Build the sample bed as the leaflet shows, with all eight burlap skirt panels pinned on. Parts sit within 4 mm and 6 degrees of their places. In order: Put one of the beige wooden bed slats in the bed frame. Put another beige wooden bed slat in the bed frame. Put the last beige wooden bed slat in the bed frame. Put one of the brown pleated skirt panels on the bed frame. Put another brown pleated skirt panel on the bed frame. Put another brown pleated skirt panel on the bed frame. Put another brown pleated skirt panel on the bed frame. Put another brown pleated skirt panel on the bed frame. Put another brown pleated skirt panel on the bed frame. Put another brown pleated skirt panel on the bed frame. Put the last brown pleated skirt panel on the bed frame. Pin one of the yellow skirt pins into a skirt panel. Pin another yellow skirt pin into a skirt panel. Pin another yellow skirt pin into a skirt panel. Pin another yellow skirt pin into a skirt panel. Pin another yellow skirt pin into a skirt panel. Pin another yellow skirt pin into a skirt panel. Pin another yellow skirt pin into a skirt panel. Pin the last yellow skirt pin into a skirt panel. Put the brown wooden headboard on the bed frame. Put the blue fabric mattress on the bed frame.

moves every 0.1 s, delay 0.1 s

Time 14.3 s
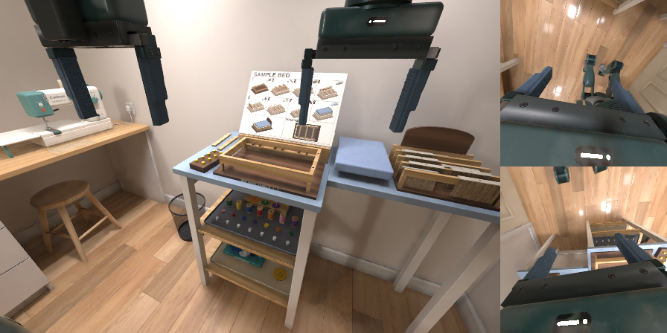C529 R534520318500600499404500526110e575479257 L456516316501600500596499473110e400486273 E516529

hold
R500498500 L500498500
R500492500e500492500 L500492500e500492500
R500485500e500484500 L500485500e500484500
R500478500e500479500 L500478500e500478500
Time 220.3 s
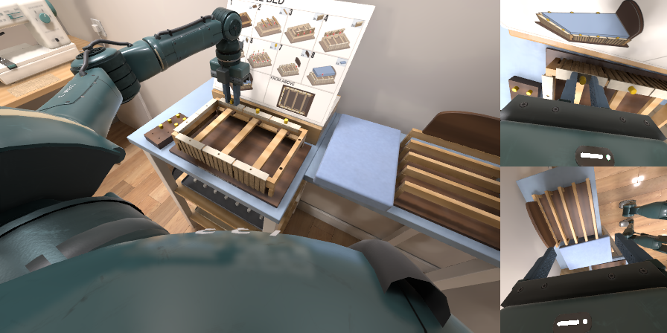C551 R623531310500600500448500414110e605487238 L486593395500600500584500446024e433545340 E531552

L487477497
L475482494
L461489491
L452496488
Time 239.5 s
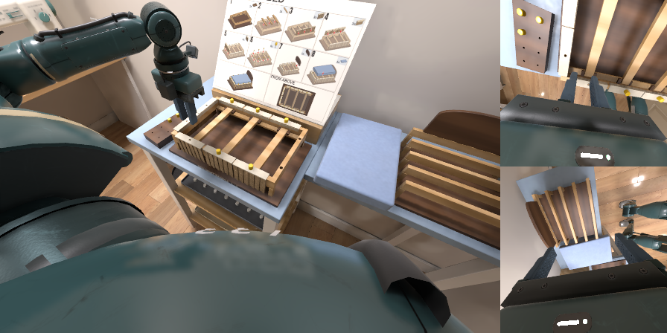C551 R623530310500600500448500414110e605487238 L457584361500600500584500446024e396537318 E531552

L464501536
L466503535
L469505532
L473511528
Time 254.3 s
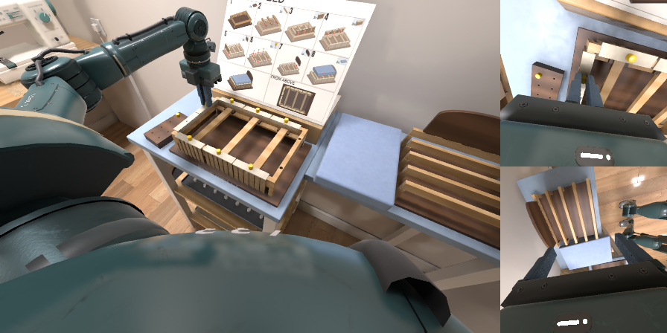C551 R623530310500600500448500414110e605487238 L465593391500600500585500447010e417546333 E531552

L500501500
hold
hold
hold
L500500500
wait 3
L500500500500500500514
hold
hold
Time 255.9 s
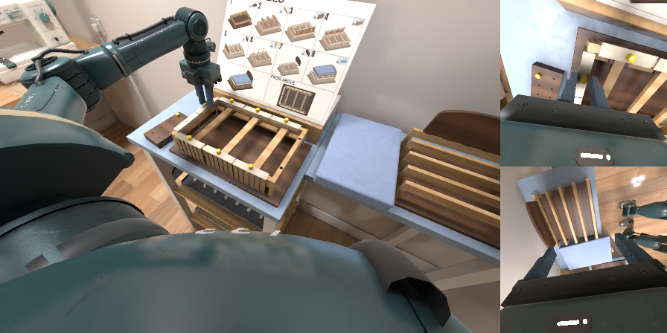C552 R623530310500600500448500414110e605487238 L465592391500600500585500447024e416546333 E531552

L491479501
L481484502
L470490504
L463496505
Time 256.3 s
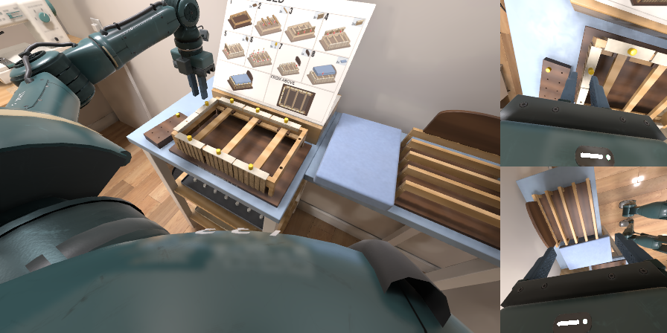C551 R623530310500600500448500414110e605487238 L460585391500600500585500447024e415543333 E531552

L463503505
L467507504
L472512503
L476517502
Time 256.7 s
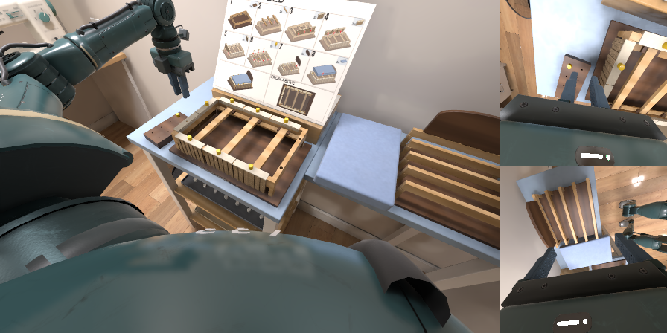C552 R623530310500600500448500414110e605487238 L445586393500600500585500447024e408542329 E531552

L482522502500501500500
L486526502
L491528501
L495525501
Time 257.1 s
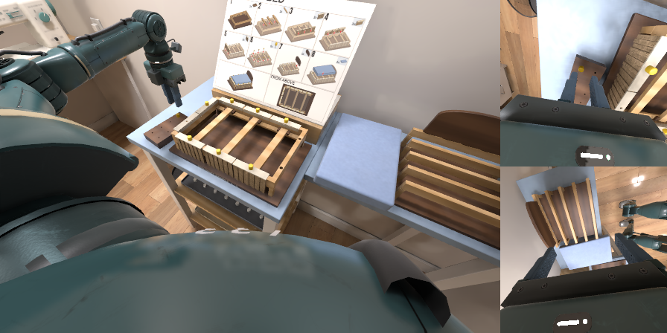C551 R623530310500600500448500414110e605487238 L438596394500600500584500446024e405543326 E531552

L498515500
L500506500
hold
hold
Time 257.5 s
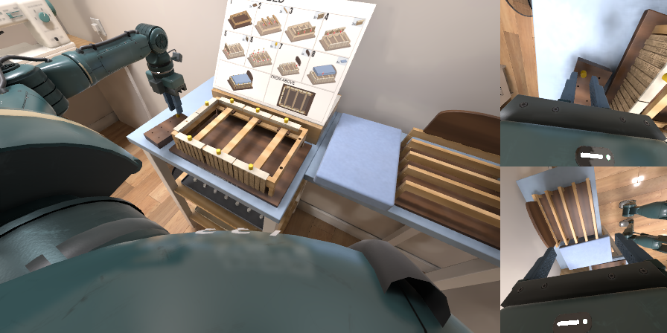C551 R623530310500600500448500414110e605487238 L437602394500600500584500446024e405545326 E531552

L500505500
L500511500
L500514500
L500512500
L500507500
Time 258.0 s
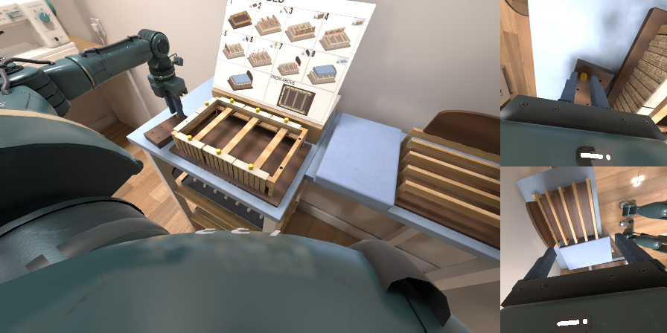C552 R623530310500600500448500414110e605487238 L437605394500600500584500446024e405546326 E531552

hold
hold
hold
L500500500501500500476
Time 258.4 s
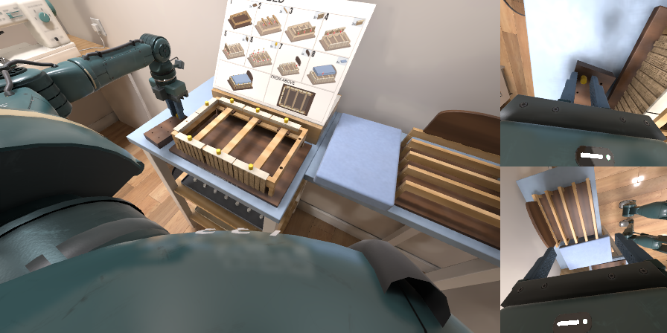C551 R623530310500600500448500414110e605487238 L437607394500600500584500446024e405547326 E531552

hold
hold
hold
hold
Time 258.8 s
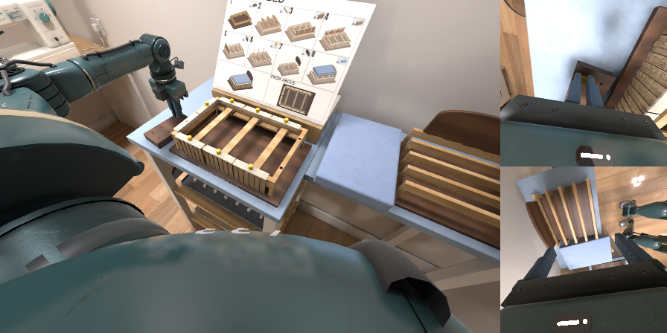C551 R623530310500600500448500414110e605487238 L437607394500600501584500446010e405547325 E531552

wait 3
L500489500
L501477500
L501467500
L501465498
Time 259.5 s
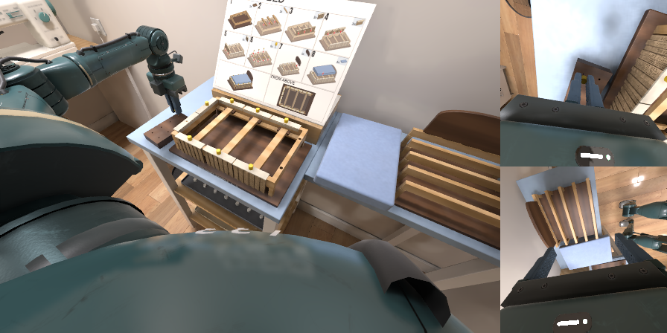C551 R623530310500600500448500414110e605487238 L437601394500600501584500446010e405545325 E531552

L503467495e498488501
L505471492
L507475488
L510479485
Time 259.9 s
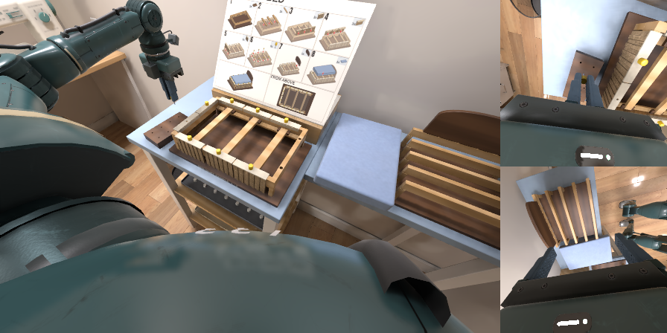C551 R623530310500600500448500414110e605487238 L439587392500600501584500446010e404541325 E531552

L512484481
L514488478
L517492475
L518496472
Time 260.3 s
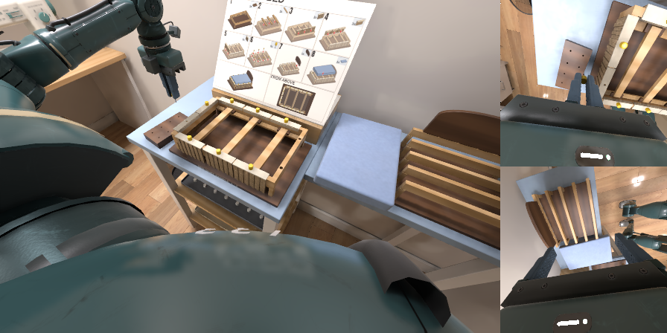C551 R623530310500600500448500414110e605487238 L444581383500600501584501446010e401539323 E531552

L518502471
L517507473
L513512480
L507515489
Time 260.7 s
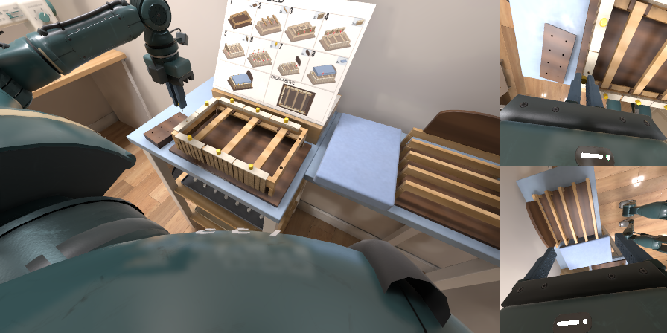C551 R623530310500600500448500414110e605487238 L452582372500600501584500446010e398539320 E531552

L503511495
hold
hold
hold
hold
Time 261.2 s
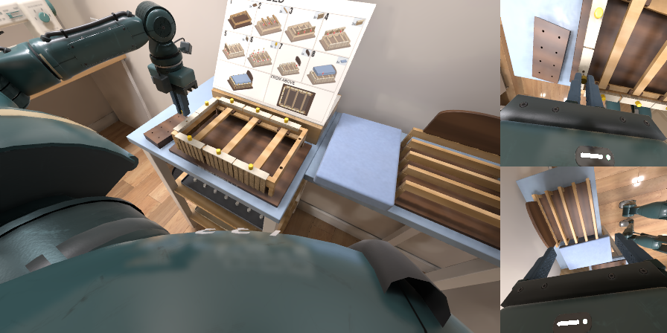C551 R623530310500600500448500414110e605487238 L453586370500600500584500446010e397539319 E531552

L500500500500500501500
L500502499
L500504499
L500505500
L500506500
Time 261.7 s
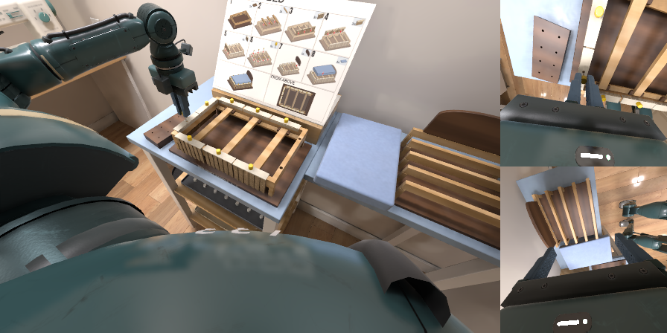C551 R623530310500600500448500414110e605487238 L453587369499600500584501446010e397539319 E531552

L500506500
L500506500
L500505500
L500505500
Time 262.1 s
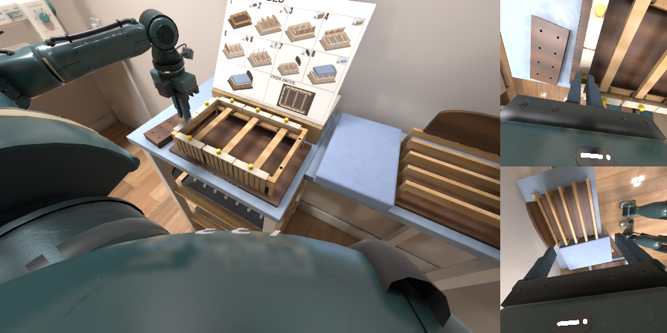C551 R623530310500600500448500414110e605487238 L453589369499600500584501446010e397539319 E531552

L499505500
L499506500
L500506500
L500506500
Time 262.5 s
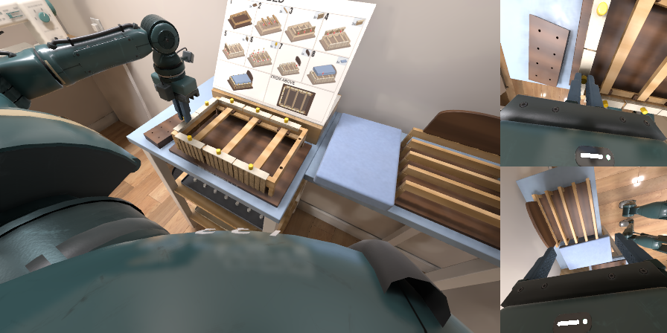C551 R623530310500600500448500414110e605487238 L453592369499600500584501446010e397540319 E531552

L500504500
hold
hold
L500500500500500500514
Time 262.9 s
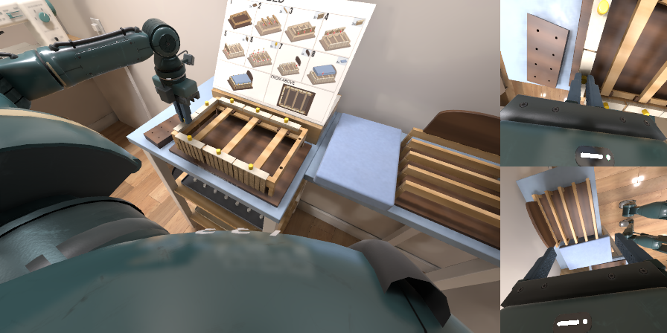C551 R623530310500600500448500414110e605487238 L453593369499600500584501446010e397540319 E531552

hold
hold
hold
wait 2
R500500500500500500460 L500487501
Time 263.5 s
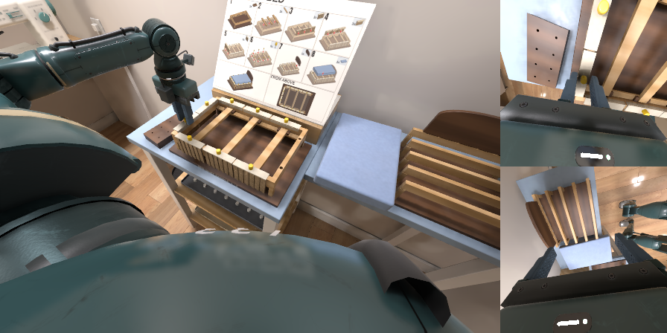C551 R623530310500600500448500414110e605487238 L453593369499600500584501446024e397540318 E531552

R500500500500500500460 L501473500500502500500
R500500500500500500460 L502462499500510500500
R500500500500500500460 L502459497500520500500
R500500500500500500460 L502462496499528500500
